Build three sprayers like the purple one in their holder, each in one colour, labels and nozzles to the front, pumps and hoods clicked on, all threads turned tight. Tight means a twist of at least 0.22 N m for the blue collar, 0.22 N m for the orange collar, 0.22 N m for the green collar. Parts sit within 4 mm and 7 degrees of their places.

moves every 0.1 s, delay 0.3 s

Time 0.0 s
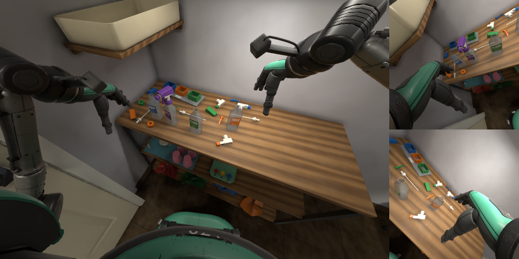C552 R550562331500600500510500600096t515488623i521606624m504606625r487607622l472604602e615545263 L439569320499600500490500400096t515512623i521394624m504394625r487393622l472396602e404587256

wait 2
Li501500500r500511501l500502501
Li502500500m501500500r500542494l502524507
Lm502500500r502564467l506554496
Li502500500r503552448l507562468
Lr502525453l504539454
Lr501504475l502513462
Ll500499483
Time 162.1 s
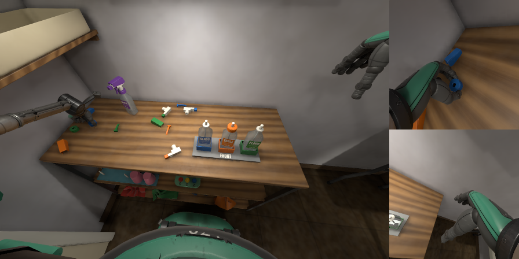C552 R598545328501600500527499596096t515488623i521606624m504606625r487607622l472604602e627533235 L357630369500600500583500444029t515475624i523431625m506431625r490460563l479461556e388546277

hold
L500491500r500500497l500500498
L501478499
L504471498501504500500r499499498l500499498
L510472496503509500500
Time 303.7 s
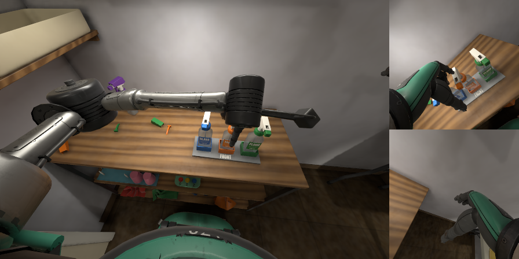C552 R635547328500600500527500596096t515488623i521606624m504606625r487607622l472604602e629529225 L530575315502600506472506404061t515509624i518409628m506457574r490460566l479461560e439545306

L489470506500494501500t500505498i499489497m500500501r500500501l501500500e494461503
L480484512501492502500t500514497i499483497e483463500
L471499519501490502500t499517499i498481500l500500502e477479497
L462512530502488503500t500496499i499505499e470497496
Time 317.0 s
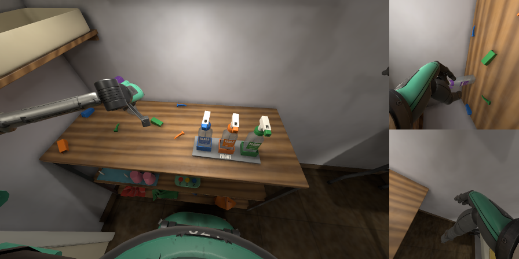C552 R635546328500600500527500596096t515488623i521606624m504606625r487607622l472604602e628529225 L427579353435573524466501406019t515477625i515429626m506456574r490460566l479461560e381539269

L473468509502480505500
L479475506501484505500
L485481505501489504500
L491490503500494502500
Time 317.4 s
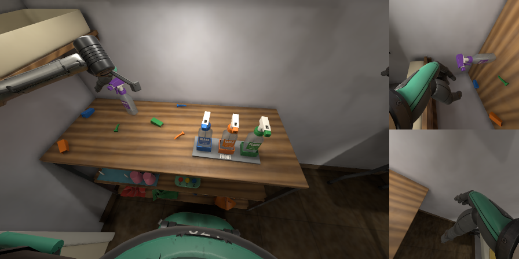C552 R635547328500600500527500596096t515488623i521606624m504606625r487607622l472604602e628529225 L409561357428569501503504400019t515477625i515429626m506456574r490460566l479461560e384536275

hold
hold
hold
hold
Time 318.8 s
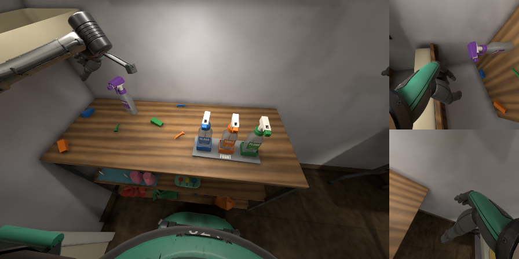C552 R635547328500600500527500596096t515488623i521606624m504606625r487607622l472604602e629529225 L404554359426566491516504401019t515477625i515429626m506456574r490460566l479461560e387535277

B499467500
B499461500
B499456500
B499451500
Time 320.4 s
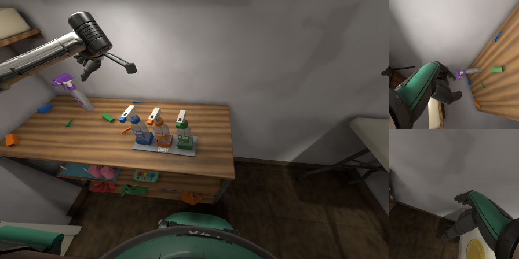C552 R635547328500600500527500596096t515488623i521606624m504606625r487607622l472604602e631529225 L403554359426566491516504401019t515477625i515429626m506456574r490460566l479461560e389535277

B499457501
B499463500
B499470500
B500476500
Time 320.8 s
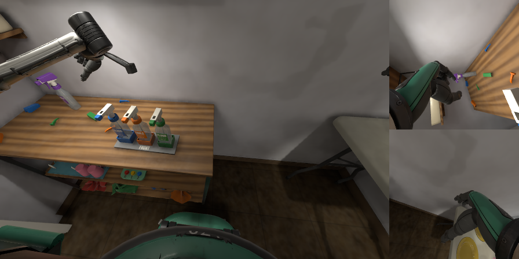C552 R635547328500600500527500596096t515488623i521606624m504606625r487607622l472604602e628529225 L403554359426566491516504401019t515477625i515429626m506456574r490460566l479461560e386535278

B500483500
B500490500
hold
hold
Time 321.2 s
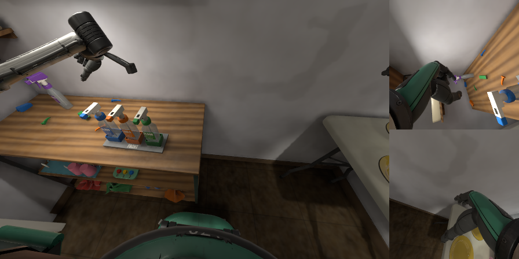C552 R635547328500600500527500596096t515488623i521606624m504606625r487607622l472604602e628529225 L403554359425566491516505401019t515477625i515429626m506456574r490460566l479461560e386535278

hold
hold
hold
hold
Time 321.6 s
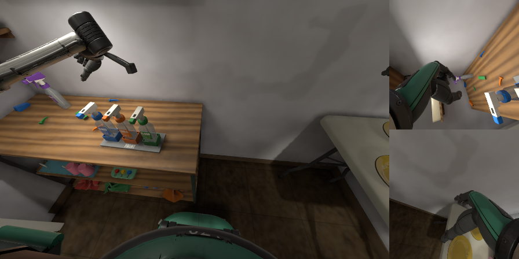C552 R635547328500600500527500596096t515488623i521606624m504606625r487607622l472604602e629529225 L404554359426566491516504401019t515477625i515429626m506456574r490460566l479461560e386535278

hold
hold
L491511503500498500500
L483521507499496500500
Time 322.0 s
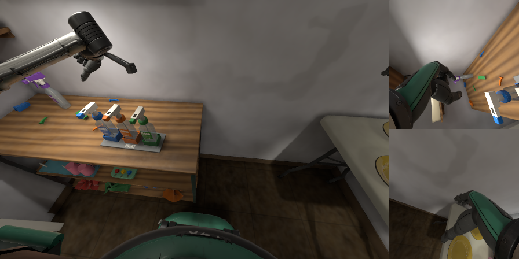C552 R635547328500600500527500596096t515488623i521606624m504606625r487607622l472604602e628529225 L403554359426566491516504401019t515477625i515429626m506456574r490460566l479461560e386535277

L479524510499493500500
L479523511499491499500
L476533513499488498500
L471546514499485498500
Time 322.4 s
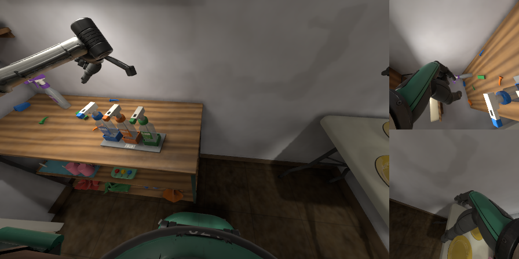C552 R635547328500600500527500596096t515488623i521606624m504606625r487607622l472604602e628529225 L400558360426566488519504402019t515477625i515429626m506456574r490460566l479461560e386536277

L469556513500484498500
L469561509500484498500
L471564506501486498500e514518510
L474564503501488499500e516518510
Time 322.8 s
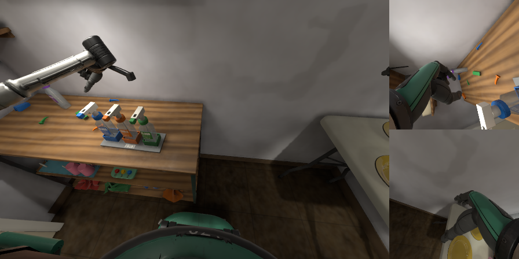C552 R635547328500600500527500596096t515488623i521606624m504606625r487607622l472604602e628529225 L390572365431568475535501406019t515477625i515429626m506456574r490460566l479461560e389541281

L478557502502491499500e515517508
L483549501502493499500
L488542500501494499500
L491537500501496499500
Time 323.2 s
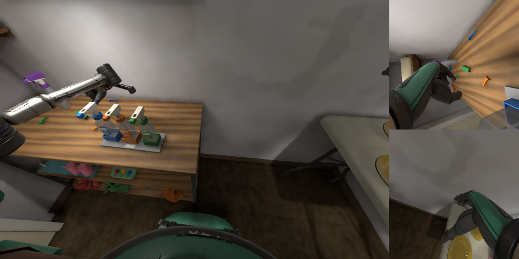C552 R635547328500600500527500596096t515488623i521606624m504606625r487607622l472604602e628529225 L378601367440569460555500417019t515477625i515429626m506456574r490460566l479461560e397550286

L494533500501497500500
L495529500501497500500
L498519500
L499507500
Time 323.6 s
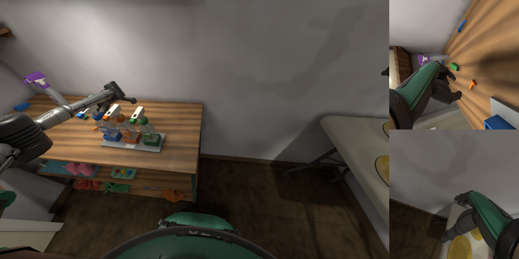C552 R635547328500600500527500596096t515488623i521606624m504606625r487607622l472604602e628529225 L373618367444571456562500421019t515477625i515429626m506456574r490460566l479461560e404556289

hold
hold
hold
hold
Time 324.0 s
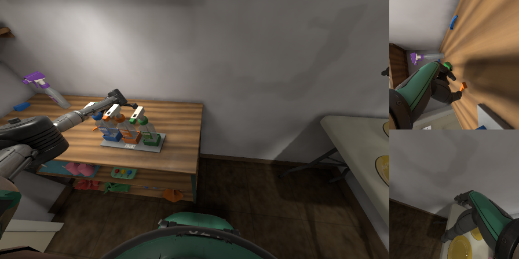C552 R635547328500600500527500596096t515488623i521606624m504606625r487607622l472604602e628529225 L372625367445571455564500423019t515477625i515429626m506456574r490460566l479461560e407559290

L500505498
L501511496500501500500
L501514497
L500513499
L500508500
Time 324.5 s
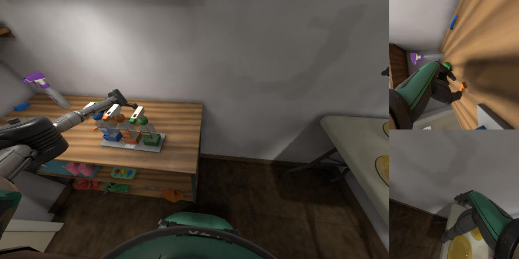C552 R635547328500600500527500596096t515488623i521606624m504606625r487607622l472604602e628529225 L372626367445571455563500423019t515477625i515429626m506456574r490460566l479461560e407559290

hold
hold
Lt500494500i500506500
hold
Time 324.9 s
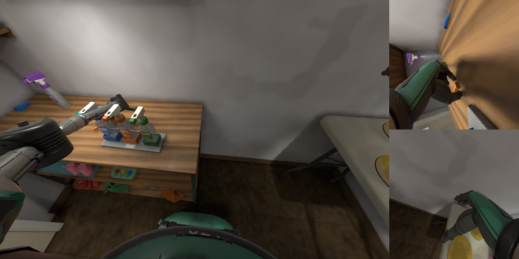C552 R635547328500600500527500596096t515488623i521606624m504606625r487607622l472604602e628529225 L372630366445571456563500422019t515477625i515429626m506456574r490460566l479461560e409561290

Li500506500
Lt500495500i500506500
Lt501495500i501506500
Li501507500
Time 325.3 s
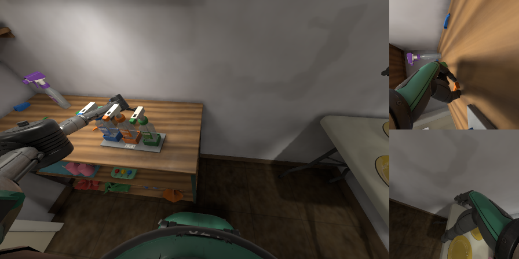C552 R635547328500600500527500596096t515488623i521606624m504606625r487607622l472604602e628529225 L372630366445571456563500422011t514472625i515434626m506456574r490460566l479461560e409561290

Lt500499499i500503499
Lt501495498i501507497m500500499r500500499l500500499
Lt501489497i502511496m500500497r500500497l500500497
Lt501491498i501507498
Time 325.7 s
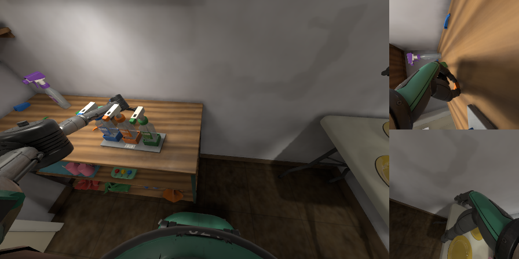C552 R635547328500600500527500596096t515488623i521606624m504606625r487607622l472604602e628529225 L372630366445571456563500422007t515469625i515438626m506456574r490460566l479461560e409561290

Lt501493498i501505499m500500497r500500497
Lm500500497r500500497l501499498
Lm500500497l501499498
Lm500500497r500500497l500499498
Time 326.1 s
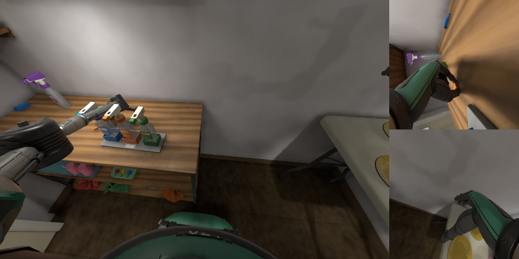C552 R635547328500600500527500596096t515488623i521606624m504606625r487607622l472604602e628529225 L372630366445571456563500422006t515469624i516439625m506456571r490460563l479461557e409561290

hold
L500494500m500500498r500499498l500499499
L500482500
L501469500499502498500
L505462500497505494500
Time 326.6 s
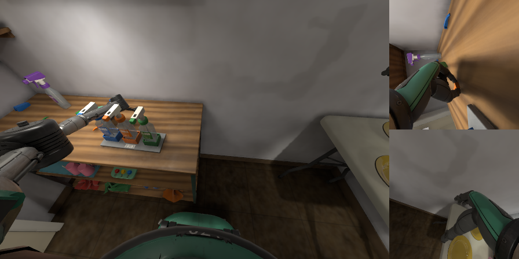C552 R635547328500600500527500596096t515488623i521606624m504606625r487607622l472604602e628529225 L372630366445571456563500422006t515469624i516439626m506456568r490460560l479460554e408561290

L509462499496507491500i501507498m500500499r499499499e475479490
L513468499495507490500t501492498i501508497l500500499
L523469499493510486500t501491498i501509497m500500498r499499498l500500498
L538466501489516480500t501492499i501508498m500500498r500499498
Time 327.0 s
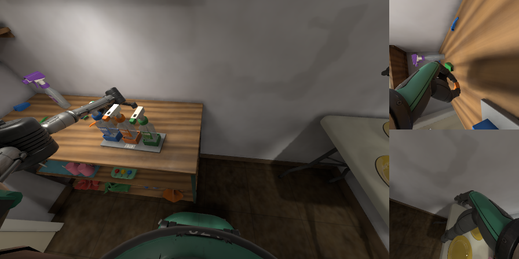C552 R635547328500600500527500596096t515488623i521606624m504606625r487607622l472604602e628529225 L374618366447573457559496419006t515469624i516439626m507456567r490459559l479459554e399554286

L549462501487520476500t501494499i501506499
L556462502486522475500t501492498i501508498
L559464502486523475500t501491497i501509497
L561466503487524475500t501490497i501511497m500499499
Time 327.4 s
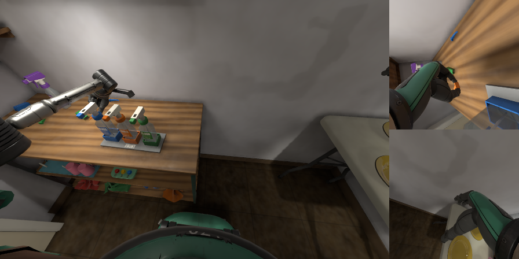C552 R635547328500600500527500596096t515488623i521606624m504606625r487607622l472604602e629529225 L386605366455579457540475412006t515469624i516439625m507456565r490458557l478459552e394548284

L562467501489524476500t501488497i501512496r500500499l500499499e514490515
L562467499490523477500t502487496i502513496
L561467495491522478500m500500499
L561468491492522478500
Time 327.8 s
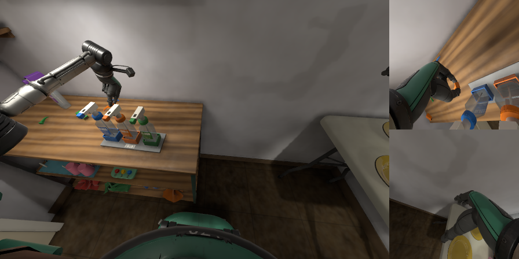C552 R635547328500600500527500596096t515488623i521606624m504606625r487607622l472604602e628529225 L410590367469584455497452412006t515469624i516439626m507455564r490457557l478459552e398544288

L560468487493521478500r500499500
L559468483495520479500
L558470478496518480500
L556471473496517480500e507503504
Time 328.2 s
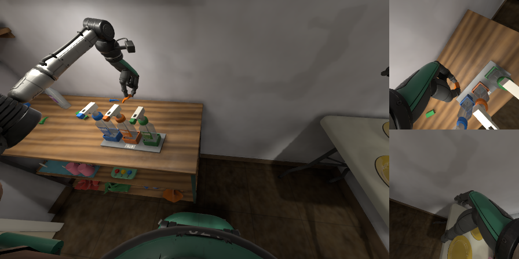C552 R635547328500600500527500596096t515488623i521606624m504606625r487607622l472604602e628529225 L432579365478586454460449424006t515468624i516439626m507455563r490458556l478458551e403543293

L554473468497515480500
L552475463498513480500
L545479463498511482500
L535484468497509486500
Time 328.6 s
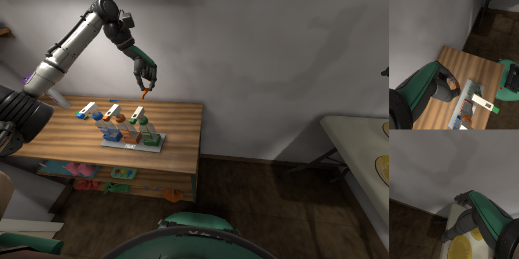C552 R635547328500600500527500596096t515488623i521606624m504606625r487607622l472604602e628529225 L458565355492588453426463444006t515468624i516439626m507455563r490457556l478458551e408544296

L527488476497506488500
L521491482498505490500
L514494488498504492500t501489497i502512496
L507497494t500493498i501508497
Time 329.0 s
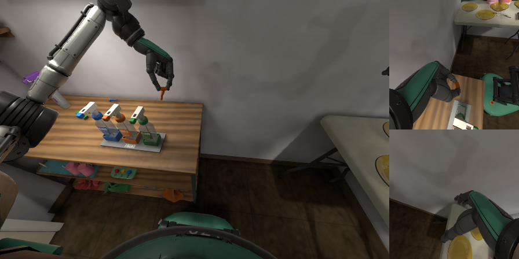C552 R635546328500600500527500596096t515488623i521606624m504606625r487607622l472604602e628529225 L476557341504588452412480457006t515468624i516439626m507455563r490457556l478458551e408548295

Lt500495499i501506498m500500501r500501501l501501501
Lm500501502
Lr500501502l501501502
Lm500501502 B500502500
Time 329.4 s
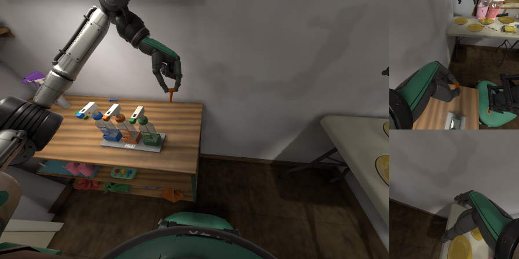C552 R635547328500600500527500596096t515488623i521606624m504606625r487607622l472604602e628529225 L481555337509586450409488462006t515469624i516439625m507455563r490457556l478458551e409550294

B500507500
B500515500
B500524500
B501533500
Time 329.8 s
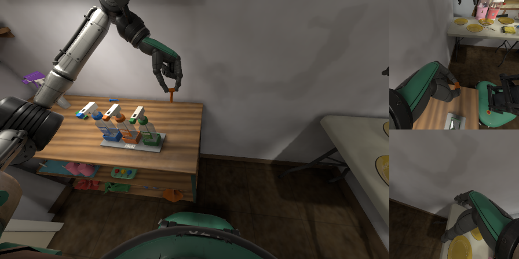C552 R635547328500600500527500596096t515488623i521606624m504606625r487607622l472604602e627529225 L481555337509586450409487461006t515469624i516439625m507456565r490458558l479459553e408550295

B501541499
B501548499
B501553499
B501558500
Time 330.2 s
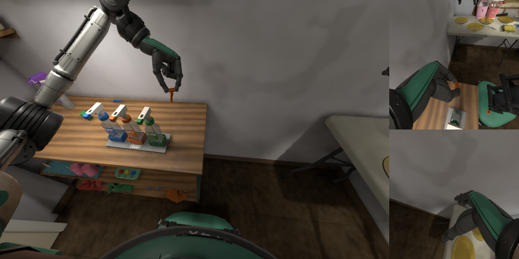C552 R635547328500600500527500596096t515488623i521606624m504606625r487607622l472604602e626529225 L481555337509586450409487461006t515469624i516439625m507456565r490458558l479459553e406550295

B501562500
B501566500
B501568499
B501570499
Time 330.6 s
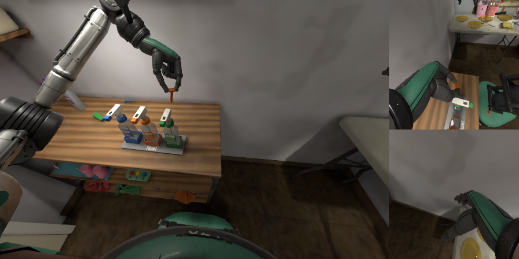C552 R635547328500600500527500596096t515488623i521606624m504606625r487607622l472604602e625529225 L481555337509586450409487461006t515469624i516439625m507456565r490458558l479459553e405550295

B501570499
B501569500
B501567500
B501564500
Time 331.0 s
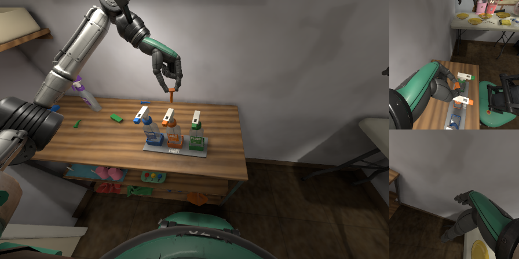C552 R635547328500600500527500596096t515488623i521606624m504606625r487607622l472604602e625529225 L481555337509586450409488461006t515469624i516439625m507456565r490458558l479459553e405550295

B501559499
B500554499
B500548500
B500542500
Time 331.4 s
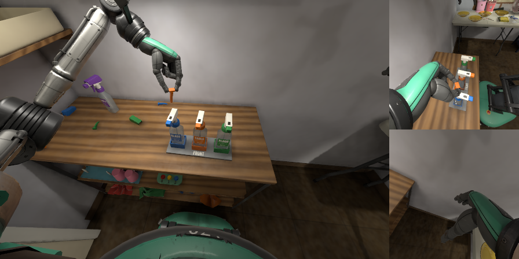C552 R635546328500600500527500596096t515488623i521606624m504606625r487607622l472604602e626529225 L481555337509586450409488461006t515469624i516439625m507456565r490458558l479459553e406550295

B501534500
B501527500
B501518500
B500510500
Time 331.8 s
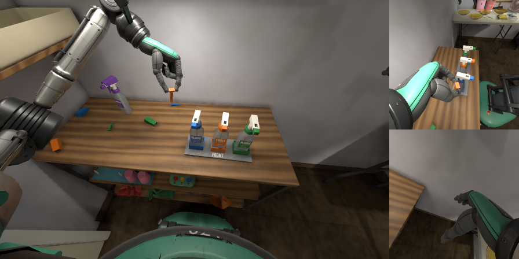C552 R635546328500600500527500596096t515488623i521606624m504606625r487607622l472604602e628529225 L481555337510586450409488461006t515469624i516439625m507456565r490458558l479459553e408550295

hold
Lt501493498i500505498
hold
hold
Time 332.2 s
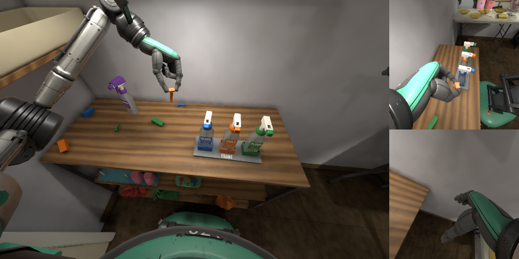C552 R635546328501600500527500596096t515488623i521606624m504606625r487607622l472604602e629529225 L481555337510586450409488461006t515469624i516439625m507456565r490458558l479459553e410550294

hold
L515502495499507493500
L534503489498515486500
L554504483499521480500i501507499
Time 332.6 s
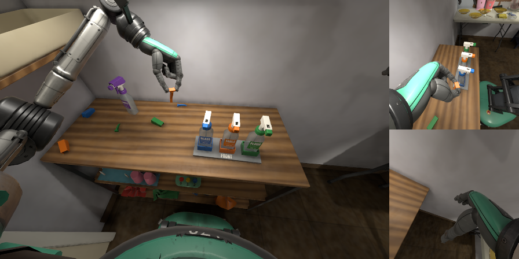C552 R635547328500600500527500596096t515488623i521606624m504606625r487607622l472604602e628529225 L481555337509586450409487461006t515468624i515439625m507456565r490458558l479459553e408550295

L564502480499523477500t501495499i501506499
L569500479496525475500
L567498480492525476500
L556501486490522481500t501493499i501508498e558500509
